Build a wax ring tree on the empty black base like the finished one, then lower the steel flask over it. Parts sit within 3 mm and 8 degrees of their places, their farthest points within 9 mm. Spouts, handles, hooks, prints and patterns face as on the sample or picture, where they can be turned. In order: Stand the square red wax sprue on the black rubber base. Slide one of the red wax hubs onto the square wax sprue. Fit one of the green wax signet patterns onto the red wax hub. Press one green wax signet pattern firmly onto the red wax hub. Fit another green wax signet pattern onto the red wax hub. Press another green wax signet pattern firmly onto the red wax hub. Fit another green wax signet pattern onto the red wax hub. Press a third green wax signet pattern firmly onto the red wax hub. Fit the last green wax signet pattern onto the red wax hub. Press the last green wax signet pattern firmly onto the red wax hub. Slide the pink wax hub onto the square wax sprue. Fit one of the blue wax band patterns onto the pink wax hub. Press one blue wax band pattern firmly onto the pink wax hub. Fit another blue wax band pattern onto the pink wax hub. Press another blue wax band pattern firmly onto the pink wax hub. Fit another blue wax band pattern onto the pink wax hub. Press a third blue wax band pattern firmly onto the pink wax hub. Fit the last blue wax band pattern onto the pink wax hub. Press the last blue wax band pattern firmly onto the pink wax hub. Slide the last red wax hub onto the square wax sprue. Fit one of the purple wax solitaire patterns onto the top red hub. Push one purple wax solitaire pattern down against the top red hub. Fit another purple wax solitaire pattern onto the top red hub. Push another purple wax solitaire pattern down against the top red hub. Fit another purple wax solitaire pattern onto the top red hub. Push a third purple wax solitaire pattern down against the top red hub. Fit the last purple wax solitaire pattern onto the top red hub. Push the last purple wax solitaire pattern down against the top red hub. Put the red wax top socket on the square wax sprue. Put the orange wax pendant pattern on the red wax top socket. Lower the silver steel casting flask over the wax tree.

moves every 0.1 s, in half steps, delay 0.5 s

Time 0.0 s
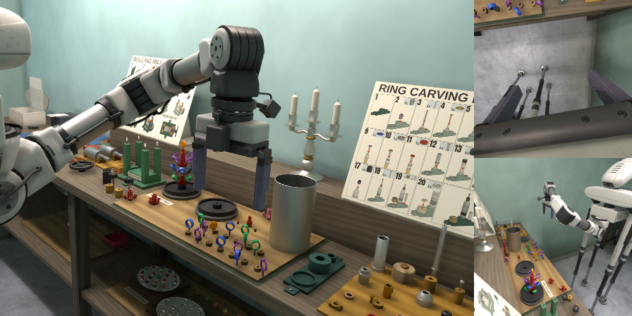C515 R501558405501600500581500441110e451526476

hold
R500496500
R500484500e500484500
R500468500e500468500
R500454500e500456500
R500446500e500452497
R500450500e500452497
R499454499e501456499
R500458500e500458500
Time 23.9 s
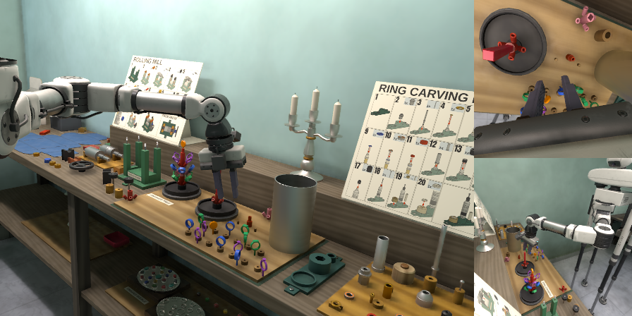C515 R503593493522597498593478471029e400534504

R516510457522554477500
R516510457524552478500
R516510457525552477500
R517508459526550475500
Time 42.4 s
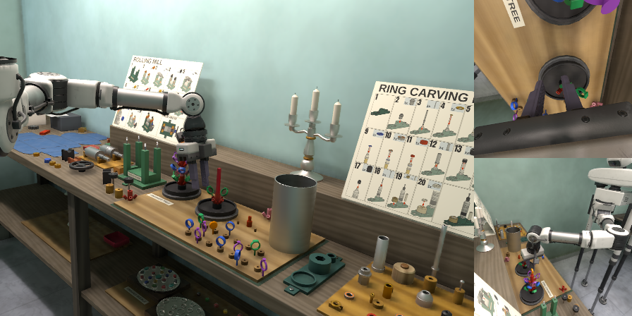C515 R483596518516598487565500576029e386532503

hold
hold
R504494487504502501500
R509488470509506503500
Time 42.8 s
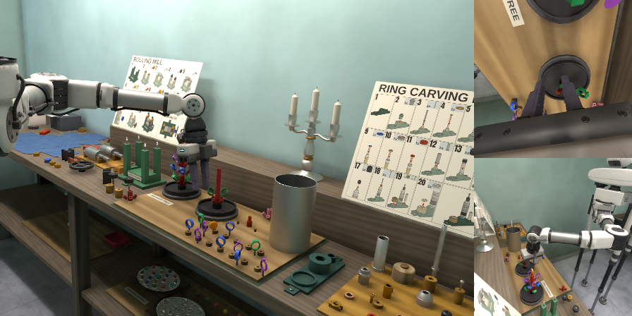C515 R483596517516598487566500575029e387532503

R517492442520514505500
R523502417528518508500
R529508400533522512500
R533510396536524515500
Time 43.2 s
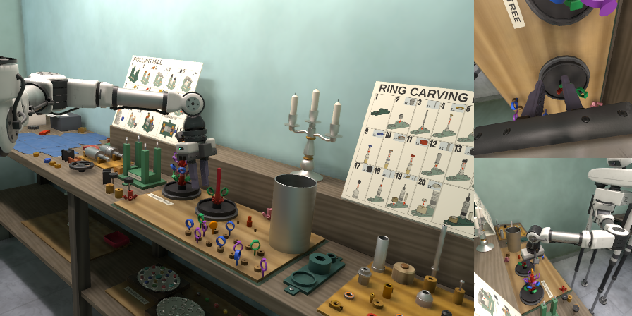C515 R483595518516598487566500575029e386532503

R537508394536526518500
R543508397536526518500
R551508403536524520500
R561510409536524523500
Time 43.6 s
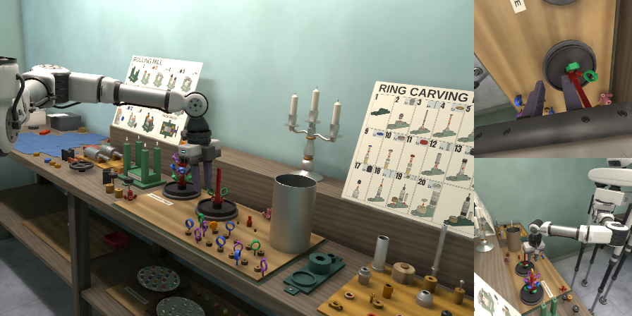C515 R486594507512599498572493569029e389527503

R572510416536524526500
R576510423536524526500
R573508429533522526500
R568506435529520525500
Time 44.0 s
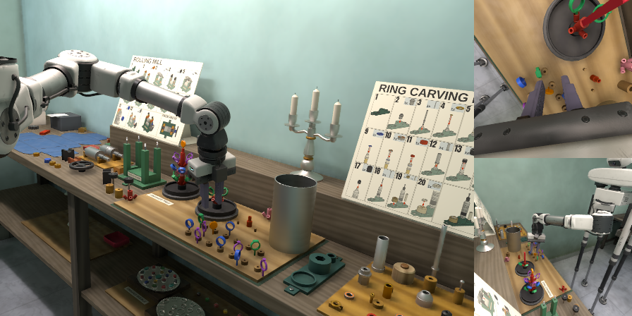C515 R494596485503597522584486552029e409517501

R553506451520514519500
R533504468513510512500
R515502487
hold
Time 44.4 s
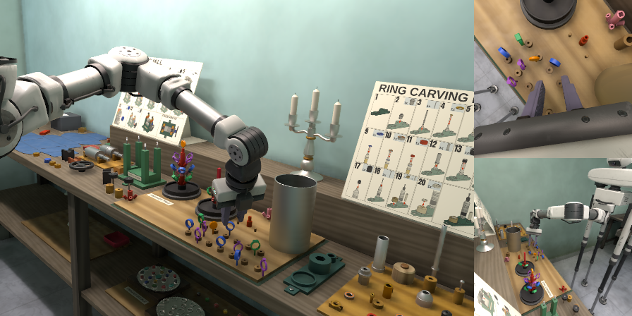C515 R507598468492588547594490534029e443515489

R500500500500500500500
hold
R500502500
R500510500
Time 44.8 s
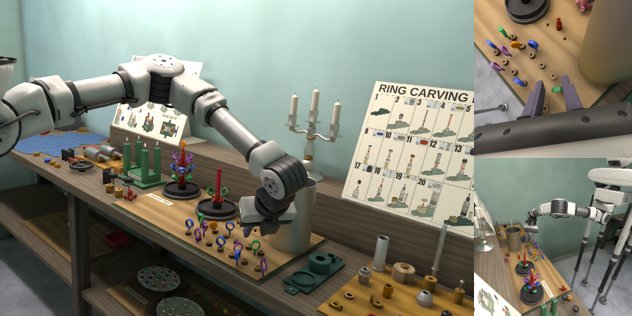C515 R518600457486577562597500523029e462518474

R500520500
R500528500
R500530500
R500526500e501520501
R499520501e501518501
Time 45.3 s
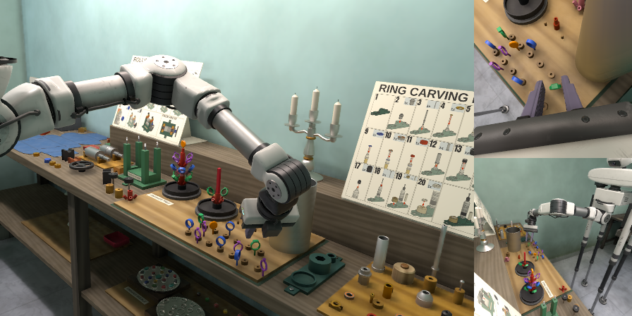C515 R519600457486577563598500522029e463518473

R499512501
hold
hold
R500500500500502500493
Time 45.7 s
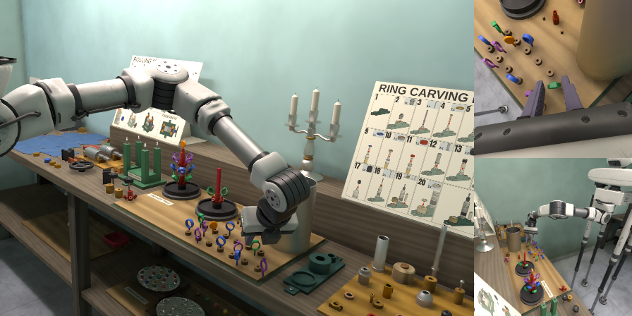C515 R519605457486577563598500522029e464521473

hold
hold
hold
hold
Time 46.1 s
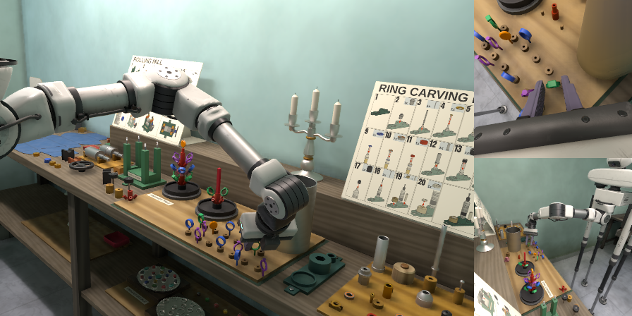C515 R519607457486577563598500522029e464523473

hold
hold
hold
R499484501499496499500
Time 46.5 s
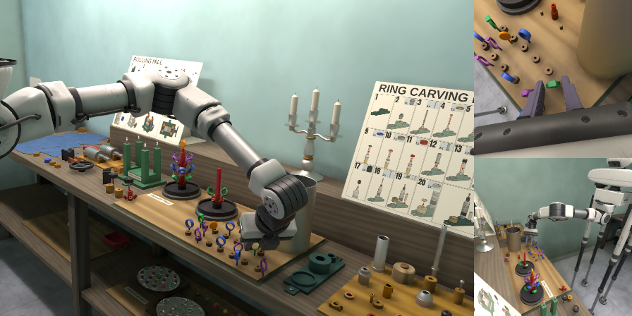C515 R519607457487577563598500521024e464523473

R493470504498492493500
R479468516495478482500
R465478525492462470500
R458486532489452465500
R458492532488450464500
R458492532489450465500
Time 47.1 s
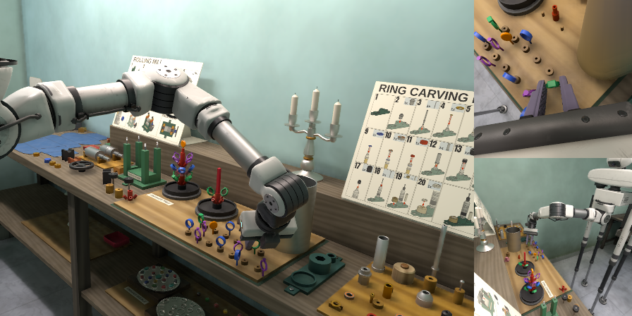C515 R519605457486577562597499523023e464522473

R456492532488448466500
R456492532488448469500e421506549
R457494534487446471500
R461494535487446473500
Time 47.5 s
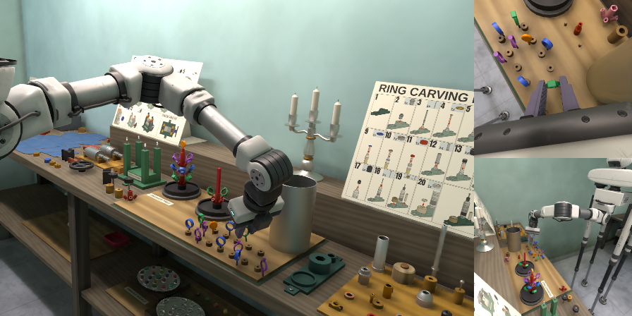C515 R512601462488584553586482548023e454519481

R466494539485444475500
R470492546487444476500
R474492550487444479500
R477494553485444481500
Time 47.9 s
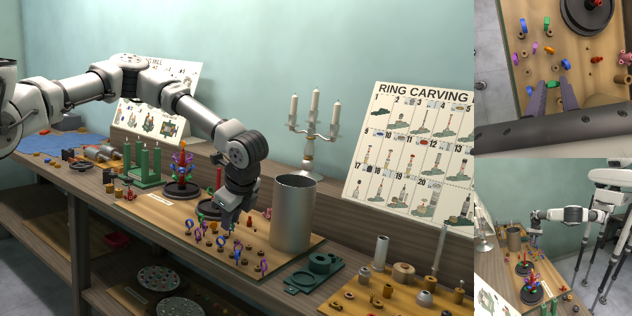C515 R503599469491590542556470577023e439518492

R482494554484442482500
R482492557484442485500
R482492557484442488500
R483492558484442488500
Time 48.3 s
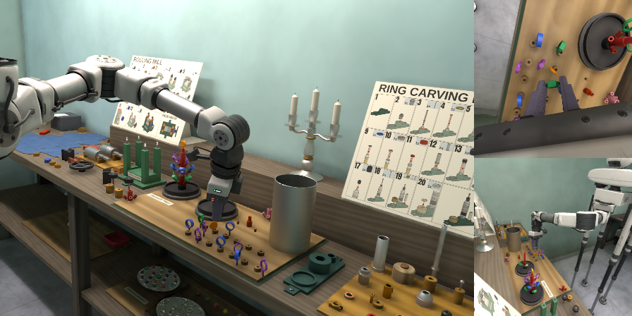C515 R496598478493596529515472595023e423520499

R484492557484442490500
R486494556484442493500e466520504
R489496553486448495500e475526503
R495504543490464496500e484518502
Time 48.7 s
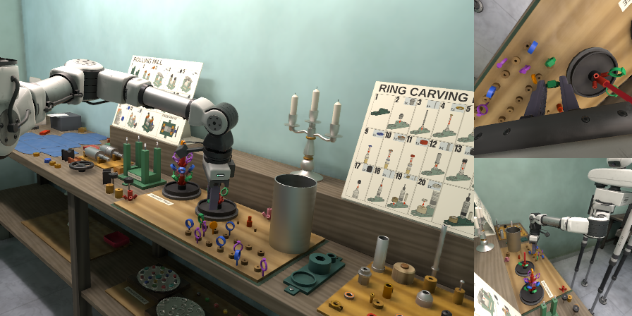C515 R492596489496599515472484595023e409523502

R502512527494482497500
R505512513
R502504504500498500500
R500500500
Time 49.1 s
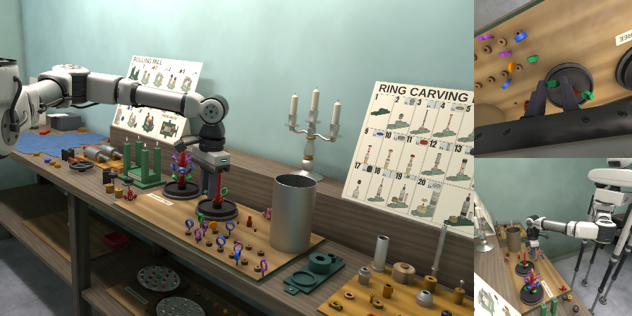C515 R489595501498600502435497576023e400527503

hold
hold
hold
R501502501
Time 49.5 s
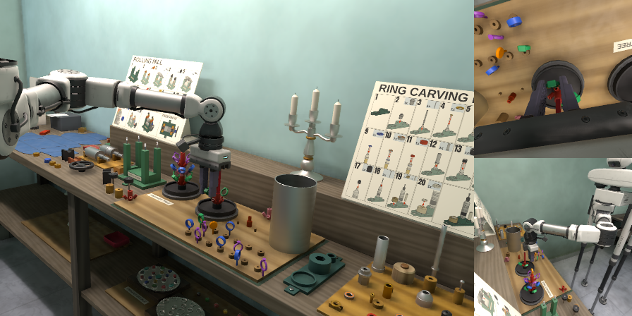C515 R489596506500600498426501567023e399530504

R504502504
R504504504500500497500
R504506504
R503506503
R503506503
R503506503
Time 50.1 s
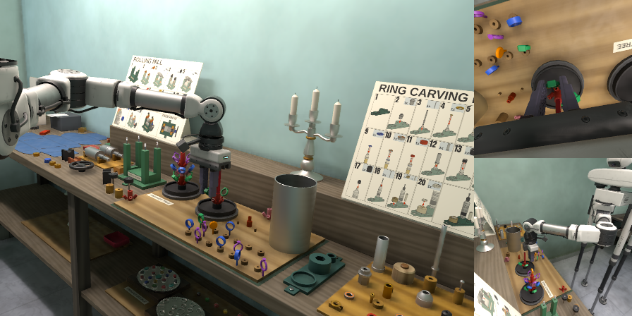C515 R489596506500600498426501567023e399530504

R504506504
R503504503
hold
hold
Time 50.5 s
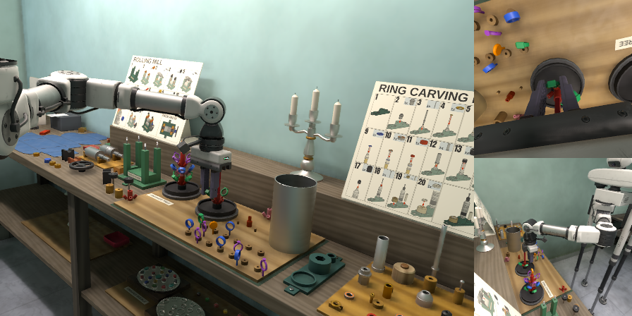C515 R490597507501600498426502567023e399531504

R500500500500500500506
hold
hold
hold
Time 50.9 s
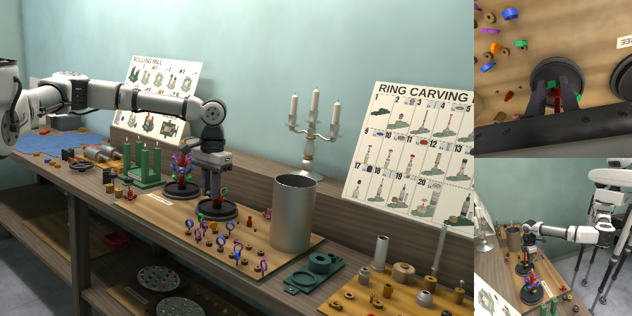C515 R490598507501600498426502567023e400531504

hold
hold
R496496496
R488486489503498500500
R485478481
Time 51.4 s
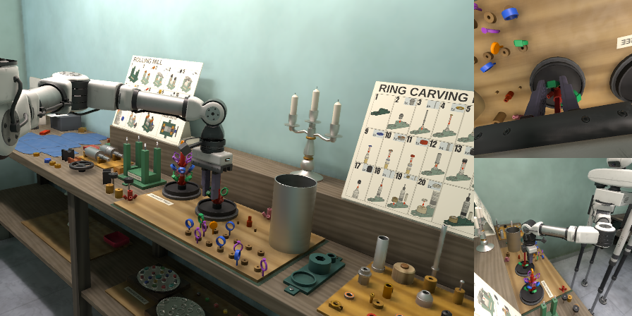C515 R490598507501600498426502567028e400531504

R489478473504498501500
R501484476503498500500
R518494478
R521502487
R514510497
